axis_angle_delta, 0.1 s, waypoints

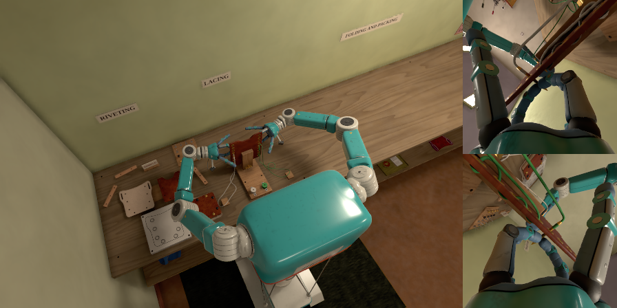R 496 -60 190, -21 97 -14, -2 14 99, 0, tips 0 -6 111, 91 0 113, 0 7 111, -91 0 113. L 496 68 189, -24 -96 -14, 4 14 -99, 0, tips 0 6 111, 91 0 113, 0 -7 111, -91 0 113. Base. Camera -244 330 1379, 51 -17 -84, -40 -92 -5

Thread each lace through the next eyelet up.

right position: 1.8 0.3 0.0; rotation: 0.00 0.01 -1.00 9.7; thumb: 0.0 0.1 -0.1; index: 0.0 0.0 0.0; middle: 0.0 -0.2 -0.2; ring: -0.1 0.0 -0.1
left position: 2.0 -0.3 0.0; rotation: 0.01 0.01 1.00 11.2; thumb: 0.0 -0.1 -0.1; index: 0.3 0.0 -0.3; middle: 0.0 0.2 -0.2; ring: -0.1 0.0 -0.2
base: 0.0 0.0 0.0
